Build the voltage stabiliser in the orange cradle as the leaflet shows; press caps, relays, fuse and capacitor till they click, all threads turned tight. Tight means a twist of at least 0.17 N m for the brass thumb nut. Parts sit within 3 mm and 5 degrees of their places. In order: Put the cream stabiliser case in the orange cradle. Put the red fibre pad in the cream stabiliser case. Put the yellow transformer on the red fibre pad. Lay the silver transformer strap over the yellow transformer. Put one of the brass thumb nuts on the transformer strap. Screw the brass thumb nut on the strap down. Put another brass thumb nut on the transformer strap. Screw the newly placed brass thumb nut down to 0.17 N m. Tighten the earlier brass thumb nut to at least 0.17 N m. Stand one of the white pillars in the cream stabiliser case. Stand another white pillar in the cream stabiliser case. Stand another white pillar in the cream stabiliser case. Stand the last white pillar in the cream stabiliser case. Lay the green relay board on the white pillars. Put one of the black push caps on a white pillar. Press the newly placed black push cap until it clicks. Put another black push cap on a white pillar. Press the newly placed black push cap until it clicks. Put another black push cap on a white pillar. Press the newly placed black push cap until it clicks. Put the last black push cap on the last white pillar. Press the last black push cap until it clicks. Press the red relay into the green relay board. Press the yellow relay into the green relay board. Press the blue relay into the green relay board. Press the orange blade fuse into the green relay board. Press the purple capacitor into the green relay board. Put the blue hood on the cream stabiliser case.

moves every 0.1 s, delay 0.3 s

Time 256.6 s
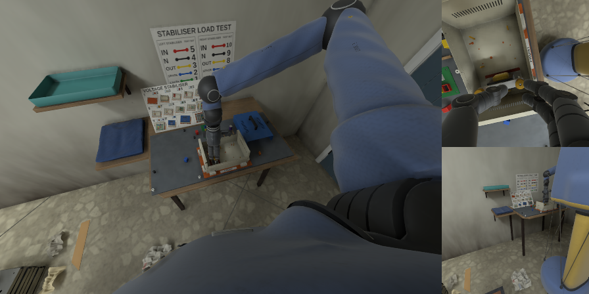C553 R491662364500600500507500400029t500474677i515525678m485525678e585533386 E483553

R495498510500453500500e502501501
R496499509500454500500e501503500
R497499509500454500500
R496498509500453501500
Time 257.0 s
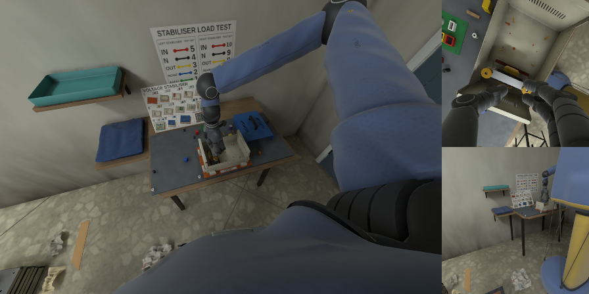C553 R489661369500600500569500428029t500474677i515525678m485525678e584530386 E483553

R495498510500453501500
R496499510501453500500e496492500
R496499509501453500500e494490500
R495499509500453500500e495491500
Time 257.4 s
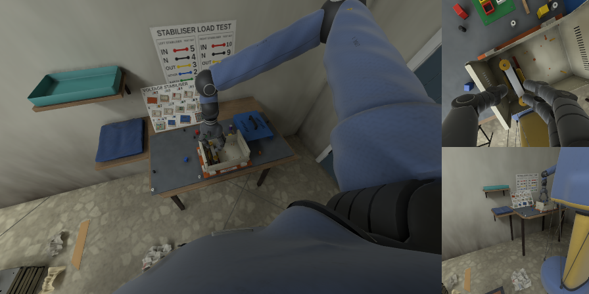C553 R488661373500600499599500488029t500474677i515525678m485525678e583529386 E483553

R496499510500453500500e496494500
R496498510500453501500e496493499
R496498509500454501500e496492499
R496499509500456500500e495491499
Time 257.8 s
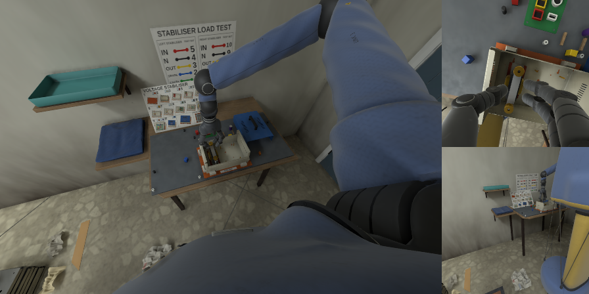C553 R486662378500600500584500554029t500474677i515525678m485525678e580526386 E483553

R496498508500461500500
R497499506500469500500
R498502504500479500500e496496500
R499510502500488500500e487491500
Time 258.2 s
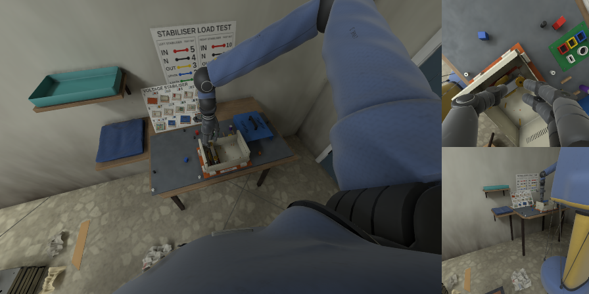C553 R485662382500600500532500595029t500474677i515525678m485525678e577521386 E483553

R499515500501494500500e479483499
R499515499e483490500
R500511498e493500501
hold
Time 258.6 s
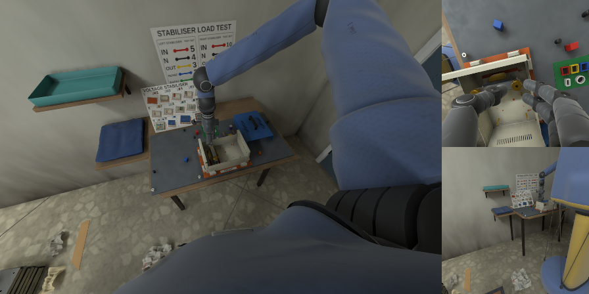C553 R484664385500600499498501600029t500474677i515525678m485525678e573518385 E483553

hold
hold
hold
hold
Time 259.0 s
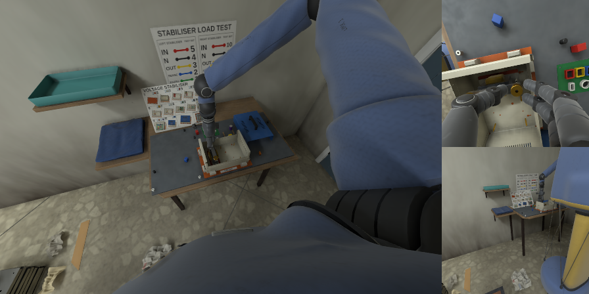C553 R484669384500600500496500600029t500474677i515525678m485525678e568515385 E483553

R499499499t500503500i500499500m500497500
Rt500506500i500495500m500494500e498498500
hold
Rt500506499i500495500m500494499
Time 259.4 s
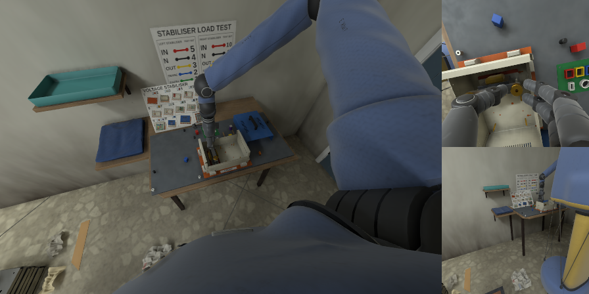C553 R484669384500600500496500600029t500474677i515525678m485525678e568515385 E483553

Rt500501499i500495500m500494499
Ri500495500m500494500
Ri500495500m500499500
Rt500509497i500496498m500496498
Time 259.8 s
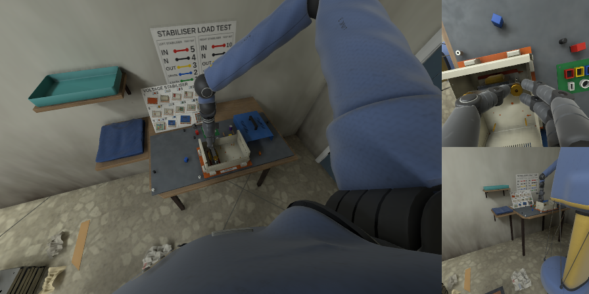C553 R484669384500600500496500600018t500479677i515520678m485519678e567514385 E483553

Rt500517494i500491496m500491496
R498499498t500519493i500488495m500488495
R498498498t500514494i500490496m500491496
R498498498500501500500t500515494i500488496m500489496
R498498498500502500500t500516493i500487495m500488495
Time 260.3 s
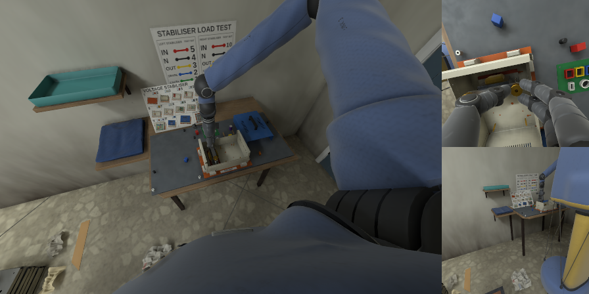C553 R484669384500600500496500600013t500481676i515517678m485515678e567514385 E483553

R498498498500506500500t500518492i500485494m500486494
R498498498500513500500t500519492i500484494m500485494
R497498498500528500500e516525504
R497498499500542500500
